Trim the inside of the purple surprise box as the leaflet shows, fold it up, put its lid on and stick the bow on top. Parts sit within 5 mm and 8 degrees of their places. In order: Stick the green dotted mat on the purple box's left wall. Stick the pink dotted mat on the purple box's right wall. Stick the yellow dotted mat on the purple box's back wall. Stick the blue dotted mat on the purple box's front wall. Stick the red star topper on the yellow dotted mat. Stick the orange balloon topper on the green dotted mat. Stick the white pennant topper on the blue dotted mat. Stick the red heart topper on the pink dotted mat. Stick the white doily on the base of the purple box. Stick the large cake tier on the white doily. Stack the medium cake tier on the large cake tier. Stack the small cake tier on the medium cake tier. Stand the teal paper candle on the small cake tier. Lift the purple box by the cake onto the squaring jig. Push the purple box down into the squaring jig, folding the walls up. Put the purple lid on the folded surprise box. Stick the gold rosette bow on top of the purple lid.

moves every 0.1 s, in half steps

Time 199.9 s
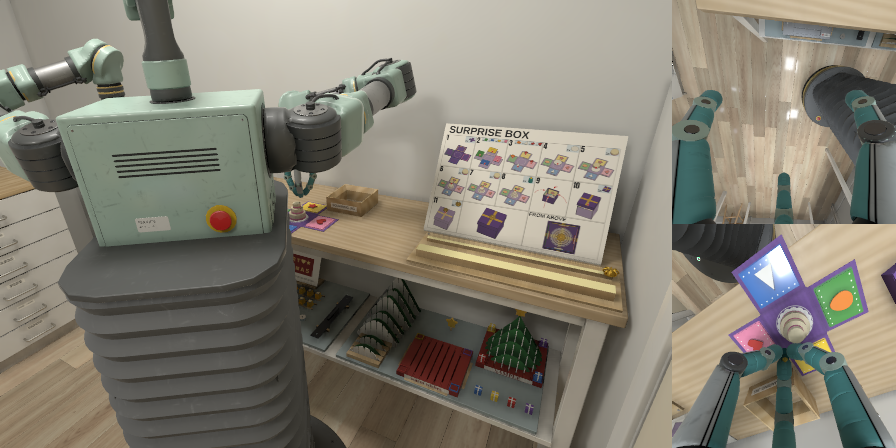C526 R468607527501600499501501600007t500489647i511506647m490506647e534531504 L359571513500600500600500510142t500582647i571459647m429459647e308527467

R464510517
R483506506
hold
hold
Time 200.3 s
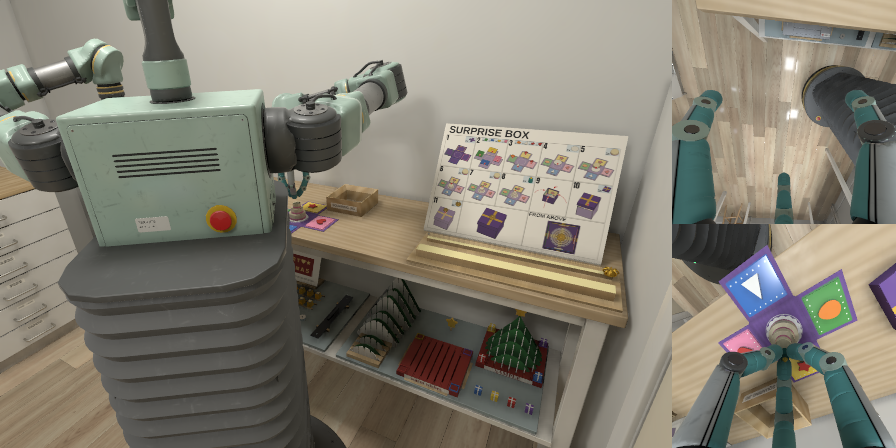C526 R465608529500600500501500600007t500489647i511506647m490506647e529532507 L359570513500600500600500510142t500582647i571459647m429459647e307527467

Rt500503499i495498497m505496497
hold
hold
hold
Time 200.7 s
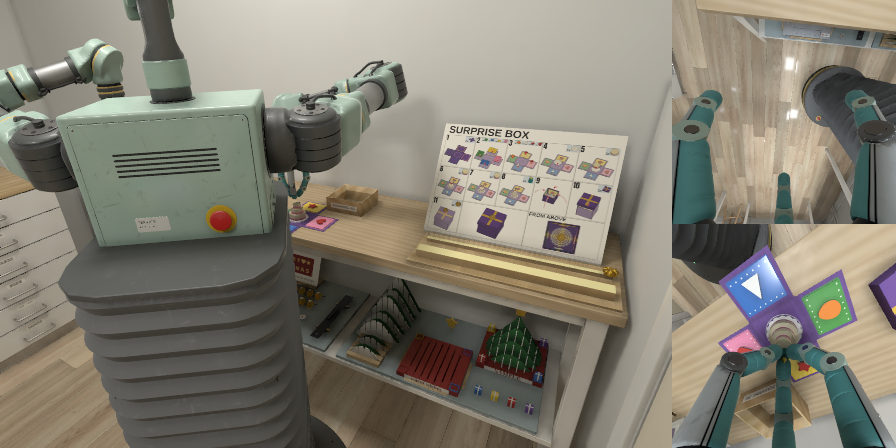C526 R465608529500600500500500600007t500489647i510506647m490505647e529532507 L359570513500600500600500510142t500582647i571459647m429459647e307527467

R504498499
hold
hold
R504498498
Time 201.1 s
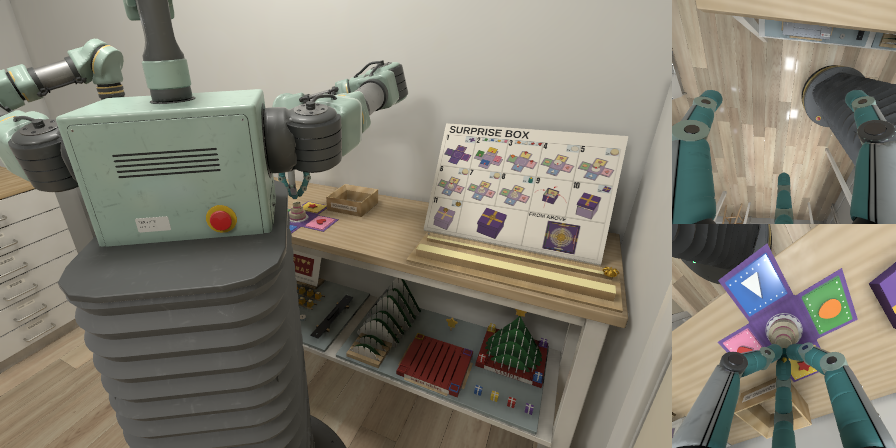C526 R465608529500600500500500600007t500489647i510506647m490505647e529532506 L359570513500600500600500510142t500582647i571459647m429459647e307527467

hold
hold
hold
R500500498
R502504498
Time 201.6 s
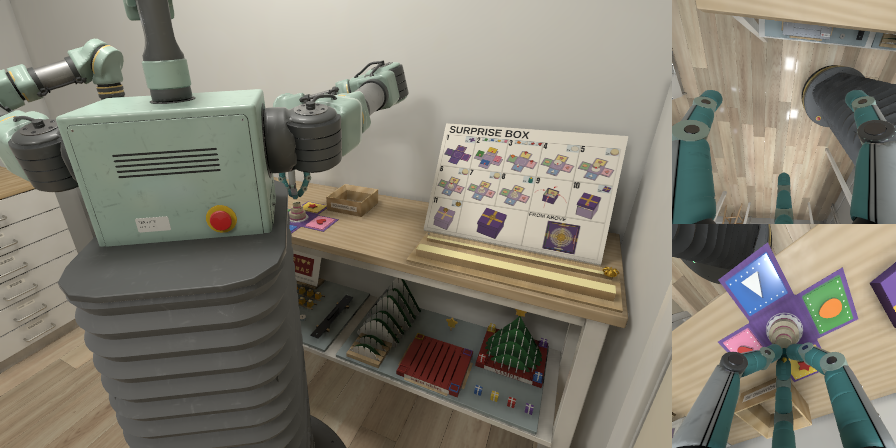C526 R465608529500600500500500600007t500489647i510506647m490505647e530532506 L359570513500600500600500510142t500582647i571459647m429459647e307527467

R501510496
R501514496t500504498i496497498m506498497
R501514496
R502512498502500502500
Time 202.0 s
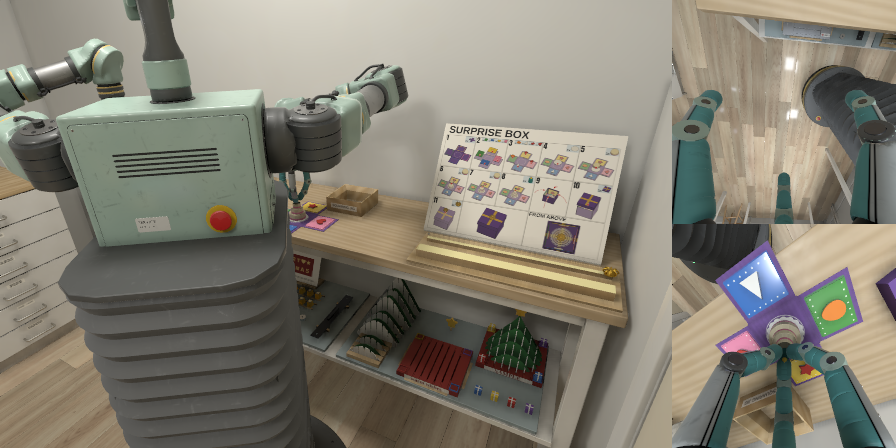C526 R465611529500600500501500600007t500489647i511506647m490506647e530534507 L359570513500600500600500510142t500582647i571459647m429459647e307527467

R502510500
R502508498
hold
hold
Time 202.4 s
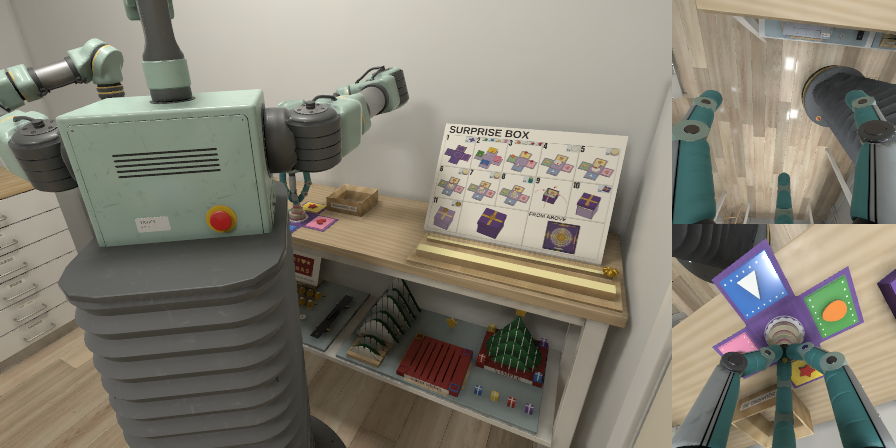C526 R465613529500600501500499600007t500489647i511506647m490506647e530535506 L359570512500600500600500510142t500582647i571459647m429459647e307527467

hold
Rt500502499i498499499m502498499
Rt500499500i500500501m501500500
R502502498t500498500i501501500m499501500
Rt500497500i502501500m498502500
Rt500496500i503502499m496502500
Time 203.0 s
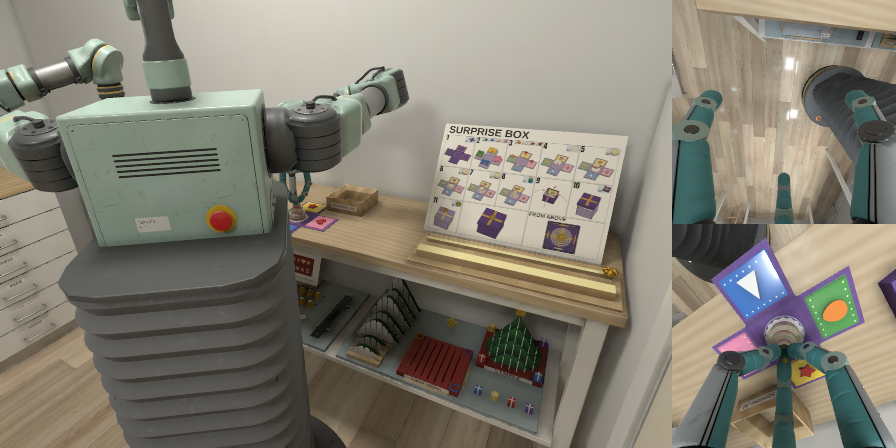C526 R465613529500600501500499600011t500487647i512507647m489507646e530535506 L359570513500600500600500510142t500582647i571459647m429459647e308527467

Rt500492500i507504499m492505500
Rt500485500i513508500m483509500
Rt500480500i518511500m481511500
Rm486508500
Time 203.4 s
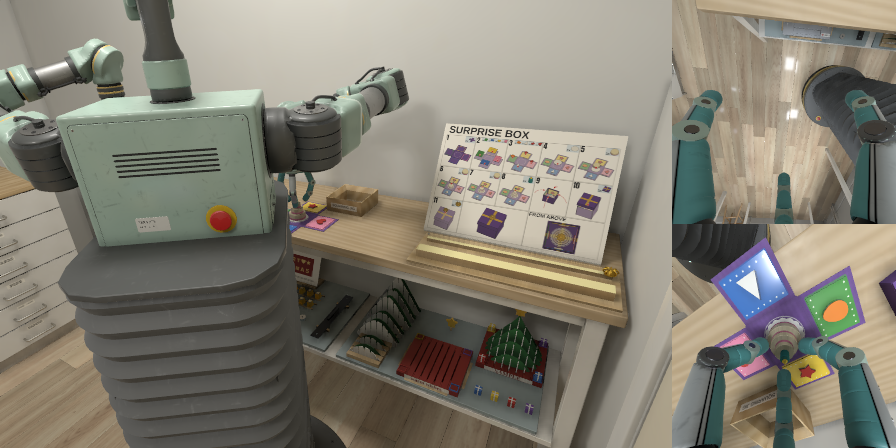C526 R465613529500600500500500600047t500468647i527515647m472516646e530535506 L359570513500600500600500510142t500582647i571459647m429459647e308527467

Ri508505500
Rt500497500
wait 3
R500500498500498500500
R500504498500496500500
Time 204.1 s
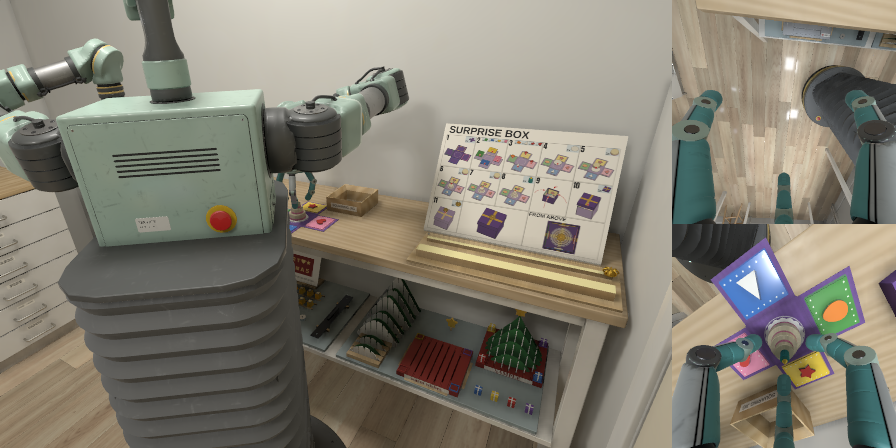C526 R465613529500600500500500600058t500463647i532518647m468519646e530535507 L359570513500600500600500510142t500582647i571459647m429459647e307527467

R500510498500492500500
R502514498500488500500
R502516498500486500500
R502518498500486500500
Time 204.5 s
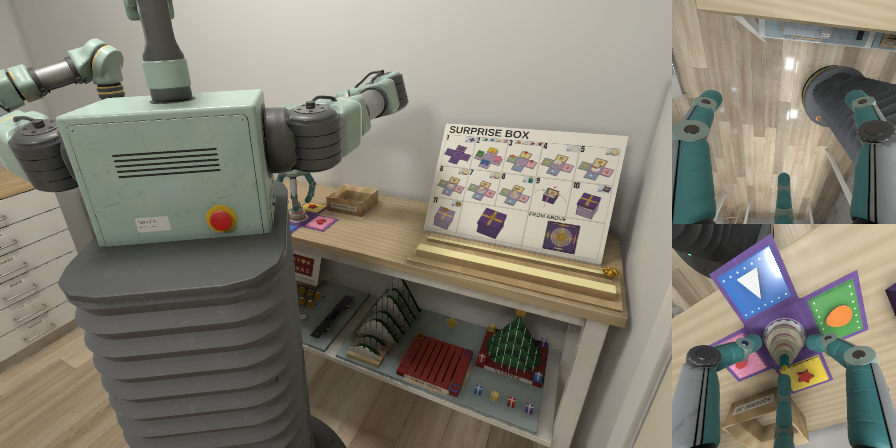C526 R465616529500600500493500600058t500463647i532518647m468519646e530538507 L359570513500600500600500510142t500582647i571459647m429459647e307527467

R500520498500486500500
R500520498500486500500
R500520498500486500500
R502518500500486500500
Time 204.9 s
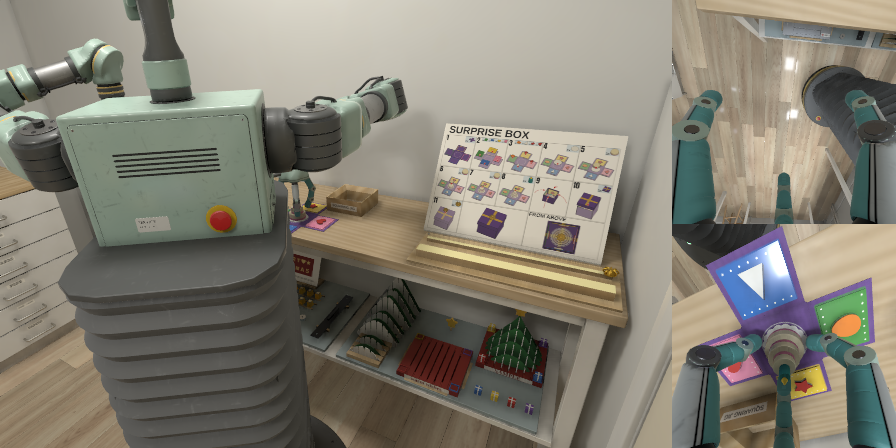C526 R465620529500600500484500599058t500463647i532518647m468519646e529541507 L359570513500600500600500510142t500582647i571459647m429459647e307527467

R502518500500486500500
R502518498500486500500
R500512498500488500500
R500506498t500505500i496498500m503498500
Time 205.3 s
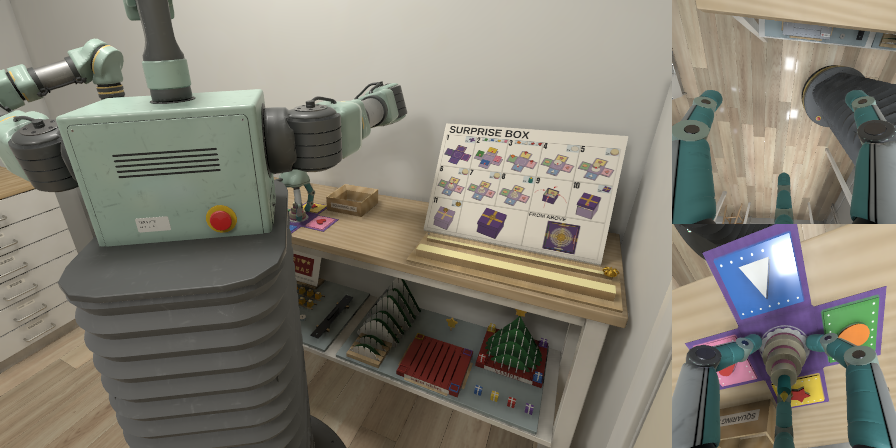C526 R465624529500600500476500597058t500463647i532518647m468519646e529544507 L359570513500600500600500510142t500582647i571459647m429459647e307527467

Ri496497500m504498500
R502496498t500506500i496497500m504498500
R502494498t500506500i496497500m504498500
R502492498t500506500i496498500m504498500
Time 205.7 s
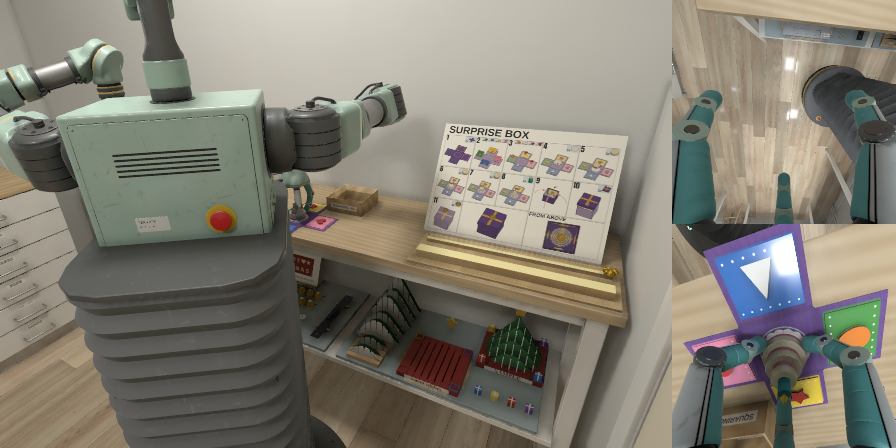C526 R465624529500600500475500597047t500469647i528516647m472517646e529544507 L359570513500600500600500510142t500582647i571459647m429459647e307527467

R502490498t500501499i499499499m500499500
R500488498t500506498i491495497m507495498
R500488498t500512495i484491493m515491494
R500486498t500516493i480488491m520489491
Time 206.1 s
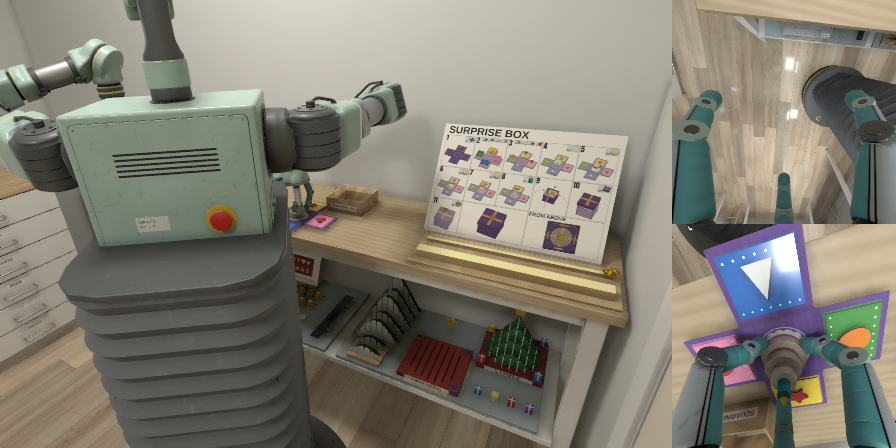C526 R465622529500600500475500597044t500471647i526515646m473516646e529543507 L359570513500600500600500510142t500582647i571459647m429459647e307527467

R502484498t500516494i482489492
R502484498
hold
Rm518489493
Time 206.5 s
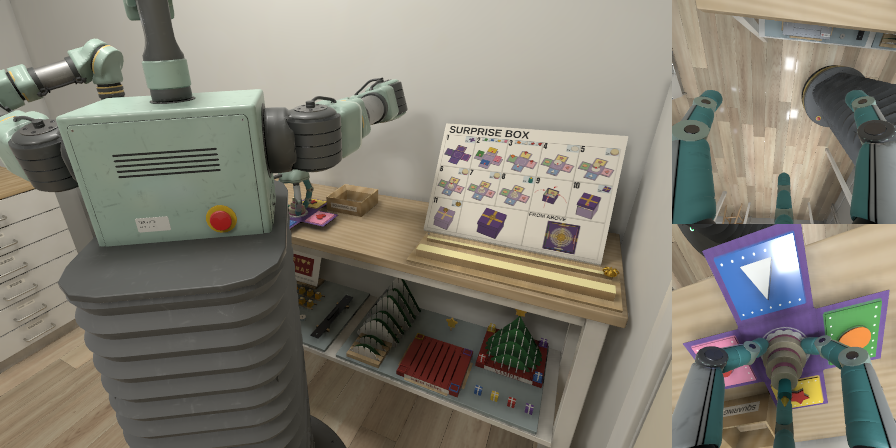C526 R465620529500600500475500597043t500472646i525515646m474516646e529542507 L359570513500600500600500510142t500582647i571459647m429459647e307527467

hold
hold
R502488500
R503478506
R509462519
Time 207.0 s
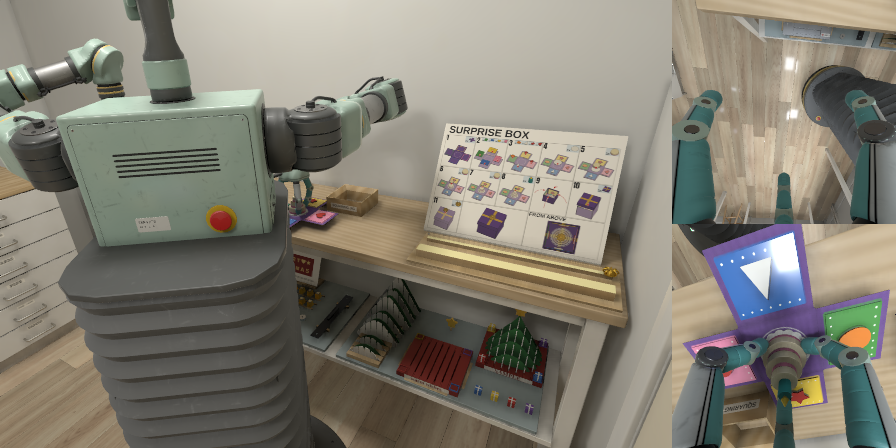C526 R465619529500600500475500597043t500472646i525515646m474516646e530540507 L359570513500600500600500510142t500582647i571459647m429459647e307527467

R515450534
R521440554502498500500
R529438567
R551454564
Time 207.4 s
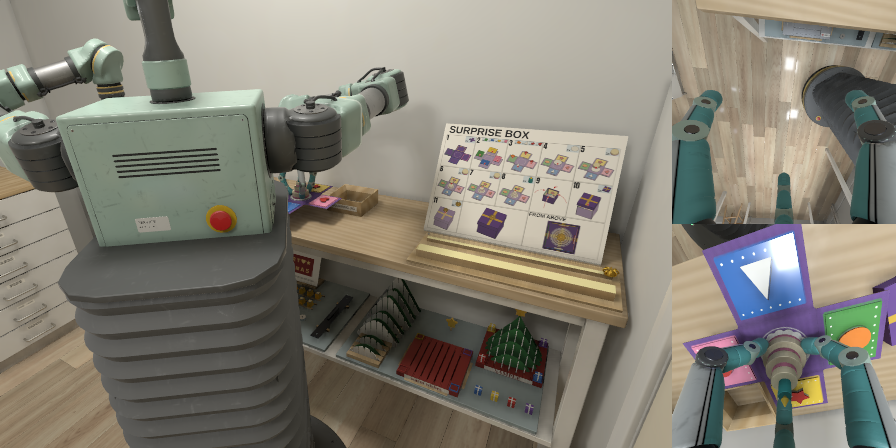C526 R469609539500600500474500597043t500472646i525515646m474516646e530535506 L359570513500600500600500510142t500582647i571459647m429459647e307527467

R575476551
R597494530
R609498516
R612498508
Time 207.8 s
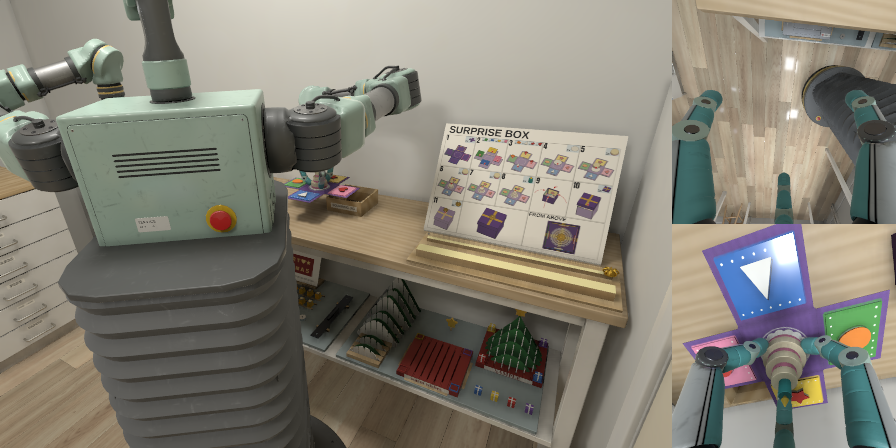C526 R485606546500600500474500597043t500472646i525515646m474516646e539535501 L359571513500600500600500510142t500582647i571459647m429459647e307527467

R610498506
R598504506
R581508504
R557510503
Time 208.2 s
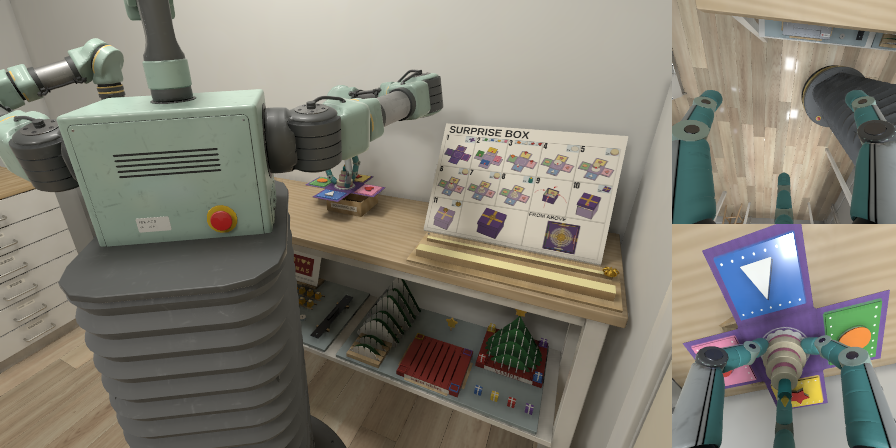C526 R502607547500600500474500597043t500472646i525515646m474516646e549537494 L359570512500600500600500510142t500582647i571459647m429459647e307527467

R534508500
R514506498
hold
R500498498
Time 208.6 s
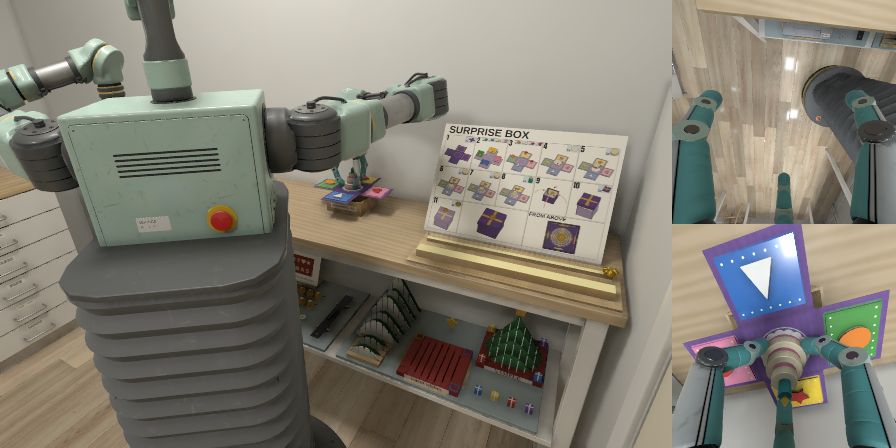C526 R508609548500600500474500597043t500472646i525515646m474516646e551539492 L359570513500600500600500510142t500582647i571459647m429459647e307527467

R500496498500498500500
hold
hold
hold
R500500498
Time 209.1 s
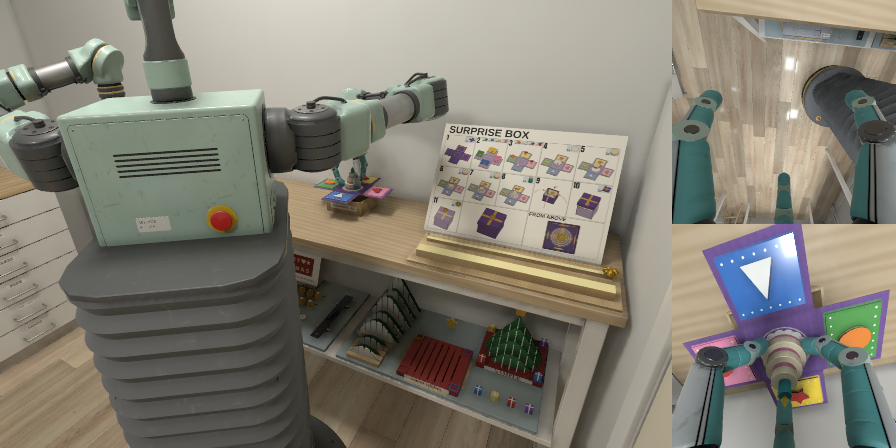C526 R508609548500600500473500596043t500472646i525515646m474516646e551539492 L359570513500600500600500510142t500582647i571459647m429459647e307527467

R500504498
R499510496
R499514496
R499514496
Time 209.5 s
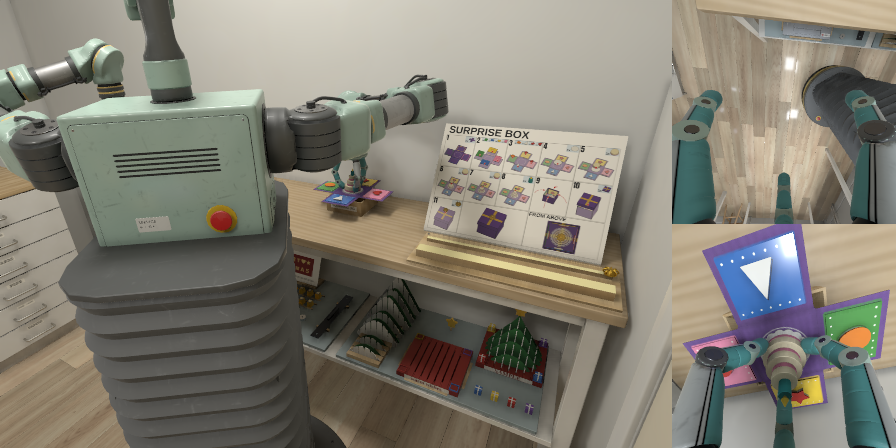C526 R508611547500600500473500596043t500472646i525515646m474516646e551540492 L359570513500600500600500510142t500582647i571459647m429459647e307527467

R499510496t500511496i486491494m514491494
Rt500504499i495497499m505497499
Rt500499500i501500500m499500500
R500498498t500498500i502501500m498501500
Rt500497500i502502500m498502500
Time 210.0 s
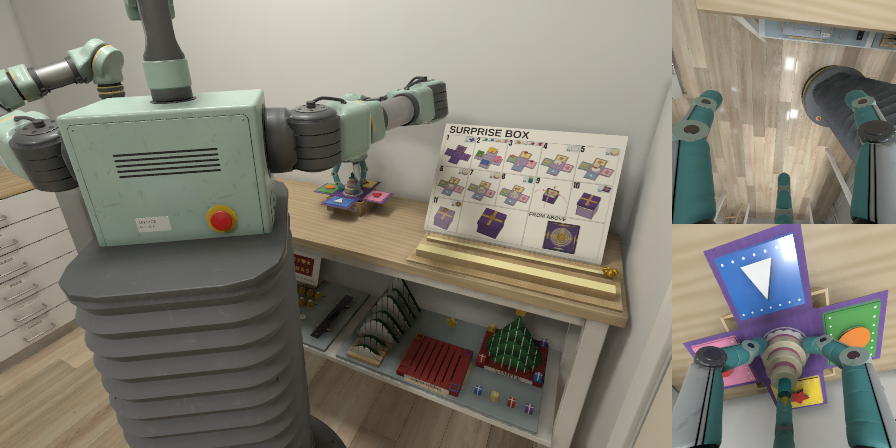C526 R508613547500600500473500596048t500469646i528516646m472517646e551541492 L359570513500600500600500510142t500582647i571459647m429459647e307527467

Rt500496500i503502500m497502500
Rt500494500i504502500m496502500
Rm497501500
hold
hold
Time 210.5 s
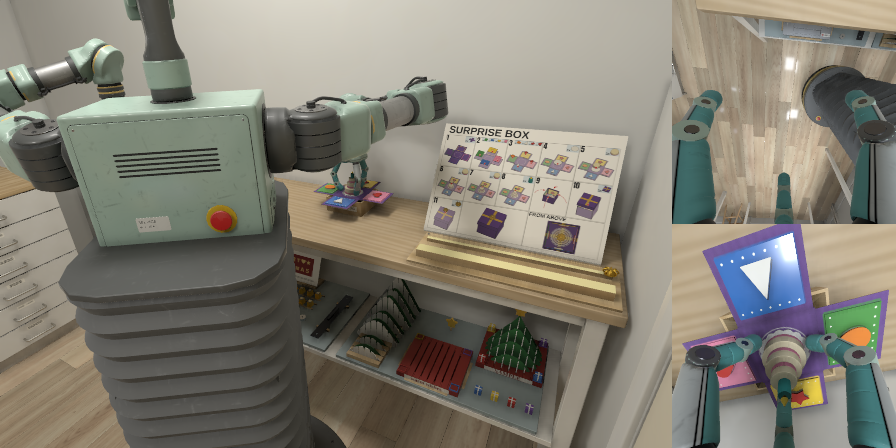C526 R508613547500600500473500596058t500463646i532518646m468519646e551541492 L359570513500600500600500510142t500582647i571459647m429459647e307527467

Ri501501500
R500492498
R500486498i501500500
R500476498
R499470496t500504500i497498500m503498500
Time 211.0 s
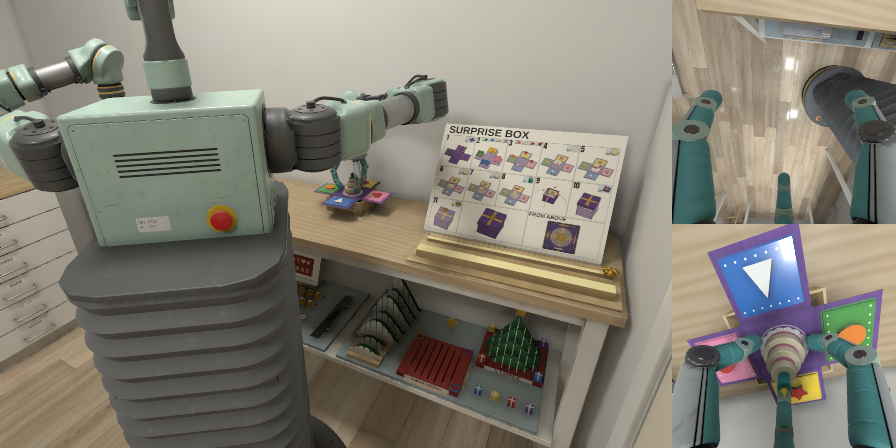C526 R508610547500600500473500596058t500463646i532518646m468519646e551540492 L359570513500600500600500510142t500582647i571459647m429459647e307527467

R499466496t500505500i496498500m504498500
R499466496i496498500m504498500
R500472498t500503500i496498500m504498500
R500480498t500503499i496497499m504497499
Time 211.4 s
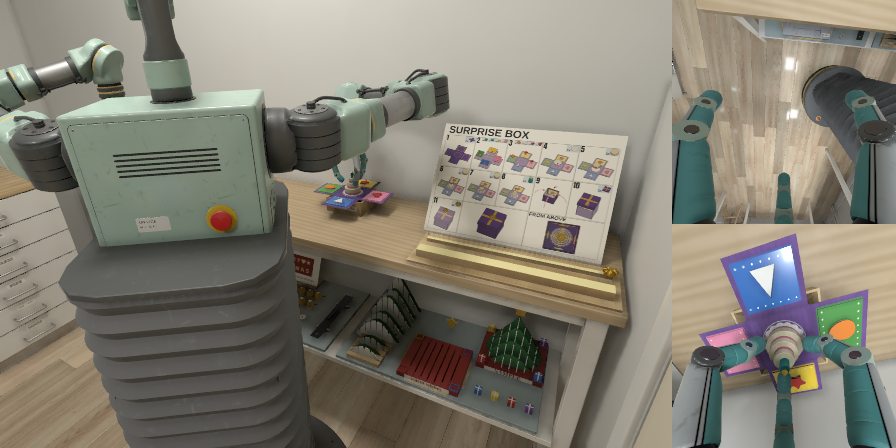C526 R508605547500600500473500596047t500468646i528516646m473516646e551537492 L359570513500600500600500510142t500582647i571459647m429459647e307527467

R500488498t500502500i498499500m502499500
Rt500505499i494497498m505497498
Rt500499501i500500501m499500501
Rt500499501
Rm498501501
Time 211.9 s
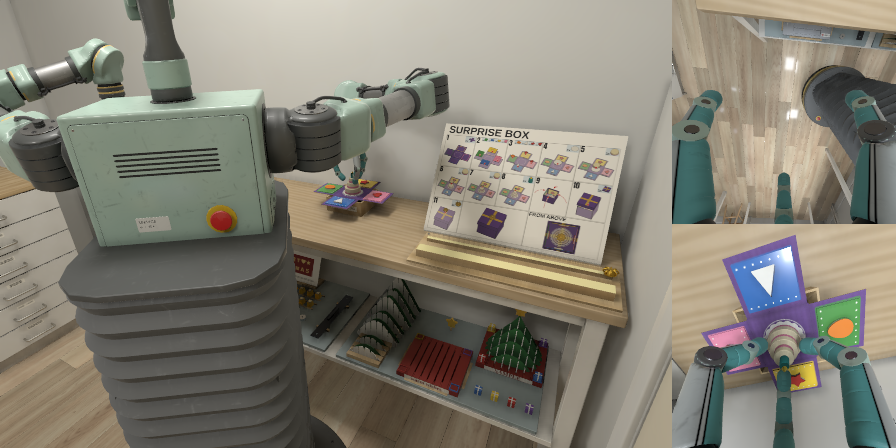C526 R508604547500600500473500596044t500470647i526515647m474515647e551536492 L359570513500600500600500510142t500582647i571459647m429459647e307527467

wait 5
R498496496t500506500i495497500m504498500
hold
Rt500506499i495497499m504498500
Rt500506499i495497499m504498500
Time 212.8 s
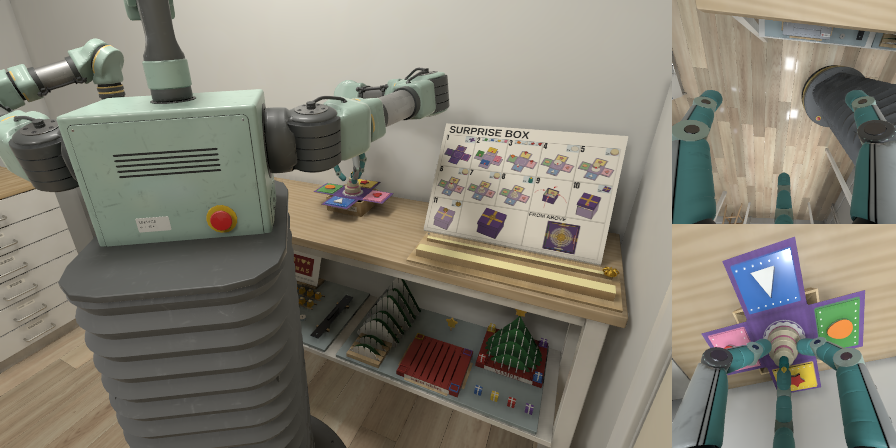C526 R508604547500600500473500596034t500476647i521512647m477513646e551536492 L359570513500600500600500510142t500582647i571459647m429459647e307527467

Rt500505500i495497500m504498500
Rt500504500m504498500
Rt500504500i496498500m504498500
Rt500505500i495497500m504498500
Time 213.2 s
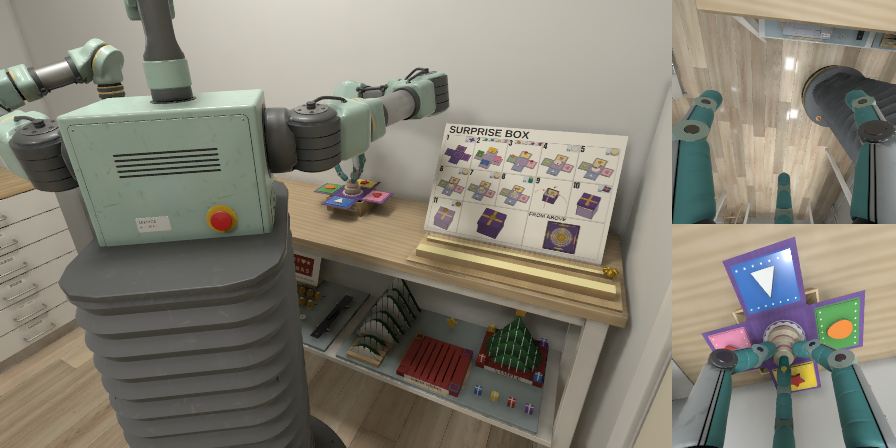C526 R508604547500600500473500596023t500481646i516509647m482511647e551536492 L359570513500600500600500510142t500582647i571459647m429459647e307527467

Rm504497500
Rt500501499i499499499m501499499
Rt500508496i489494494m511493494
Rt500516491i480488486m521488487
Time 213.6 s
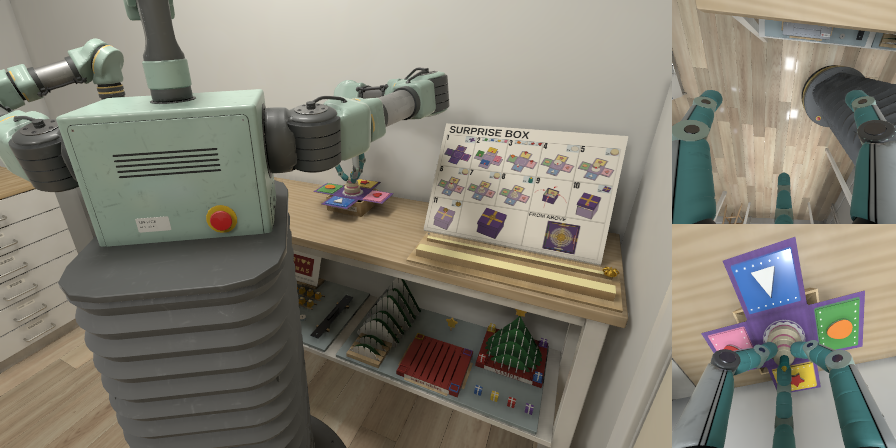C526 R508604547500600500473500596020t500483646i515508647m483510646e551536492 L359570513500600500600500510142t500582647i571459647m429459647e307527467

Rt500521489i474485482m526485483
Rt500520489i476486483
R500500498
R500502498
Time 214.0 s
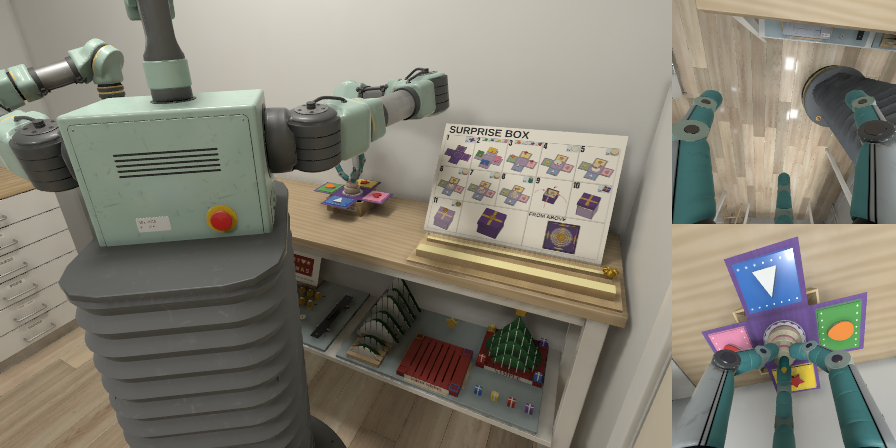C526 R508604547500600500473500596017t500485646i513508646m484509646e551536492 L359570513500600500600500510142t500582647i571459647m429459647e307527467

R500508498
R502512498
R502518498
R502522498
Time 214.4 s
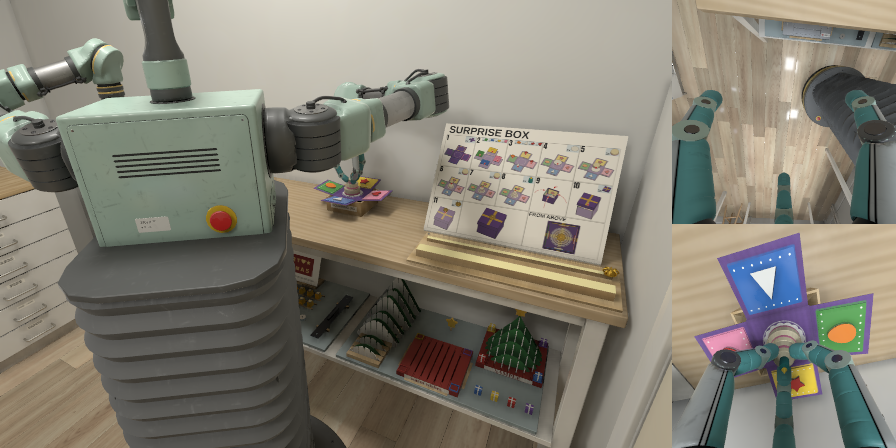C526 R508605547500600501473499596017t500485646i513507645m484509646e551537492 L359570512500600500600500510142t500582647i571459647m429459647e308527467

R502526498
R502528498
R502528498
R502524498
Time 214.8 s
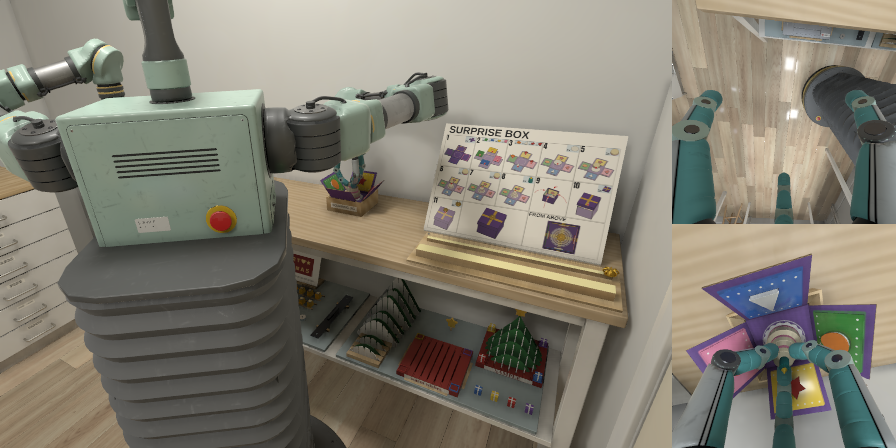C526 R508609547500600500473500596017t500484646i513507645m484509645e551539492 L359570513500600500600500510142t500582647i571459647m429459647e308527467

R502526498
R502530498
R502532500
hold
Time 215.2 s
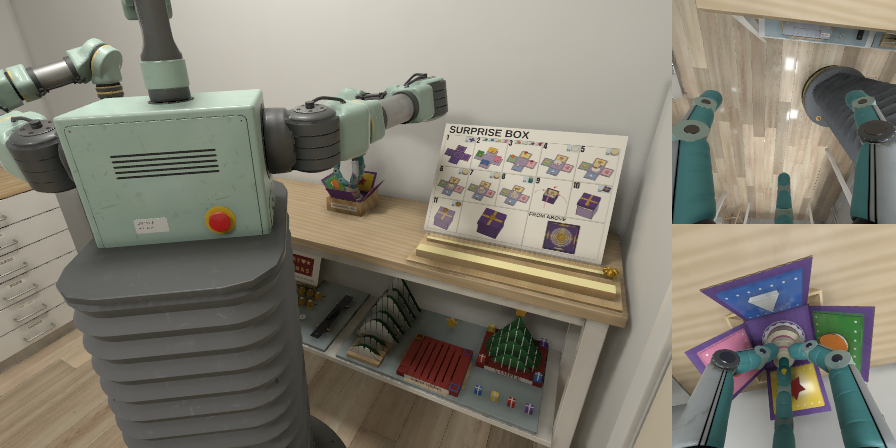C526 R507609547500600501473499596017t500484645i513507645m484509645e551539492 L359570512500600500600500510142t500582647i571459647m429459647e308527468

R504530498
hold
hold
hold
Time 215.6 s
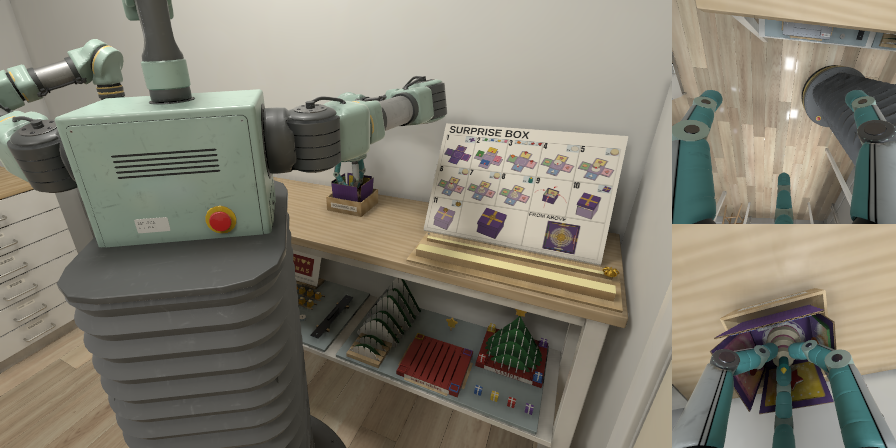C526 R508613547500600500473500596017t500484646i513506645m484509645e551541493 L359571513500600500600500510142t500582647i571459647m429459647e308527468

hold
hold
R500496498t500515492i481491489m519489489
R498498500t500510496i487494494m513493494
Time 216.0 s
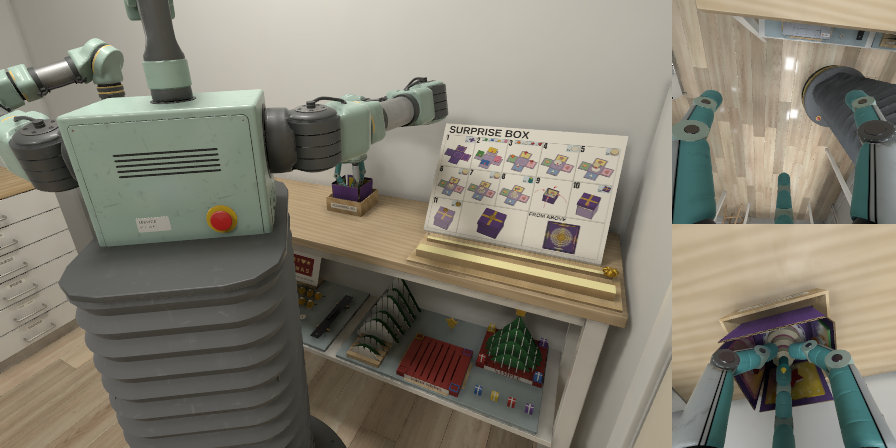C526 R508613547500600500473500596017t500484646i513507645m484509645e551541492 L359570512500600500600500510142t500582647i571459647m429459647e307527467

Rt500504499i495498498m505497498
R498498500t500499500i501500500m500500499
Rt500498499i501501499m499501499
Rt500497499i502501499m498502499
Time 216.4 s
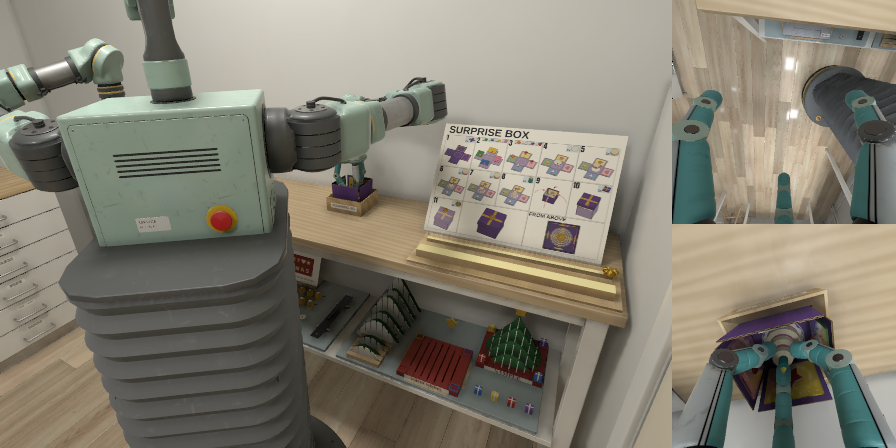C526 R508613547500600500473500596021t500481646i515507646m482509646e551541492 L359570513500600500600500510142t500582647i571459647m429459647e308527467

Rt500497500i503502500m497502500
Rt500495500i507505501m495504501
Rt500495501i508506502m494504502
Ri508506502m494505502
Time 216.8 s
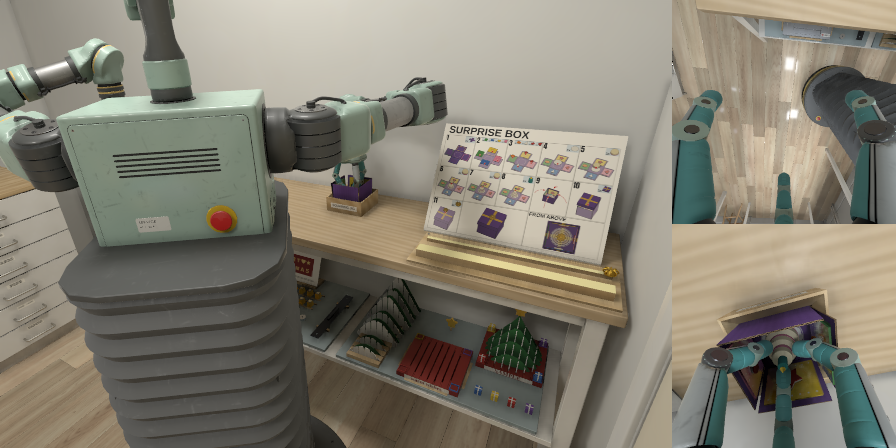C526 R508613547500600500473500596029t500476646i518510645m480511646e551541492 L359570513500600500600500510142t500582647i571459647m429459647e308527467

Ri508506502m493505502
Ri508506501
Ri508506501m493504501
Rt500503500i503502501m499500501
R498494502t500504499i499499500m502498499
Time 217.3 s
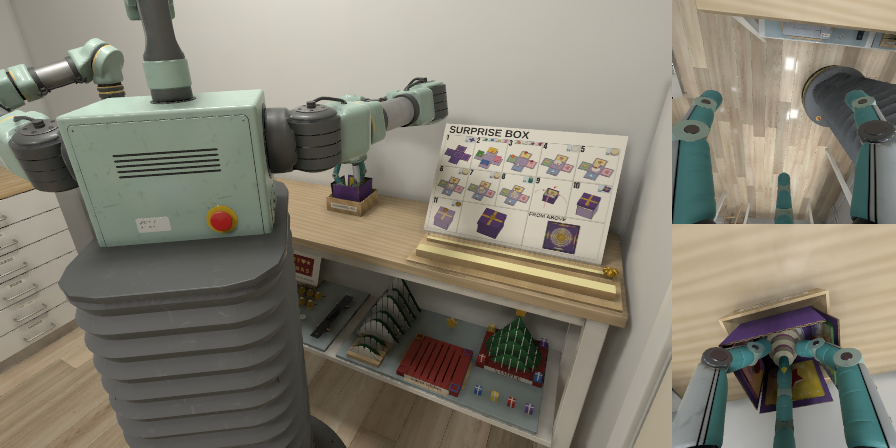C526 R508613547500600500473500596032t500475647i520511645m479513646e551541492 L359570512500600500600500510142t500582647i571459647m429459647e308527467

R498488502i498499500m503498499
R498484500t500503499i497499500m503498499
R500480498
R499480496i498499500m502499500
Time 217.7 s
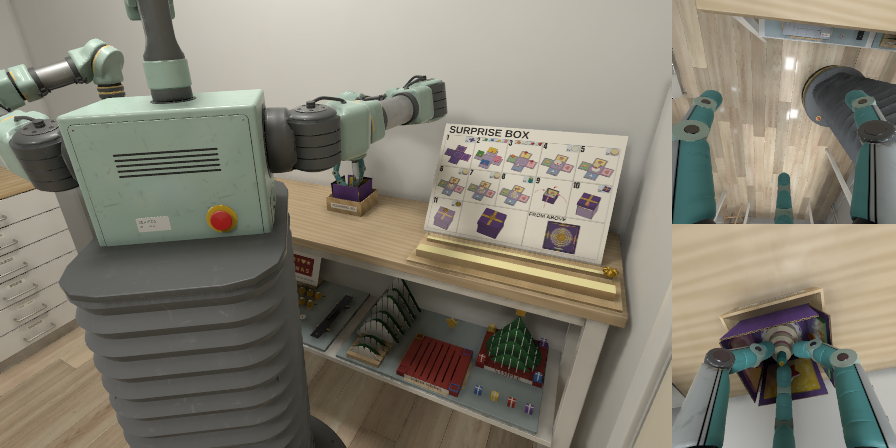C526 R507611548500600500473500596024t500480646i517510645m482510645e551540492 L359571513500600500600500510142t500582647i571459647m429459647e308527467

R502484498t500498501i502502501m498501501
R502490498i503502501
Rm498501501
hold
Rt500504500i497498500m502498500
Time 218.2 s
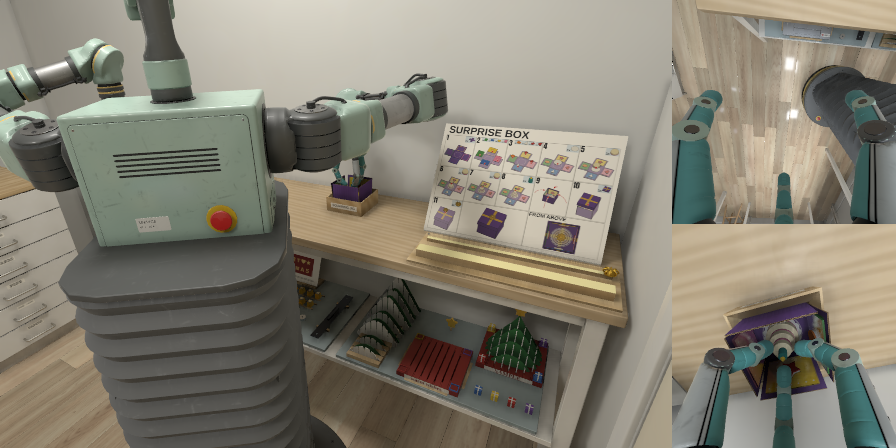C526 R508609548500600500473500596029t500478647i519511646m481511646e551539492 L359570513500600500600500510142t500582647i571459647m429459647e307527467

Rt500505500m504498500
Rt500505500i496498500m504498500
Rt500505500i496498500m504498500
Rt500505500i496498500m504498500
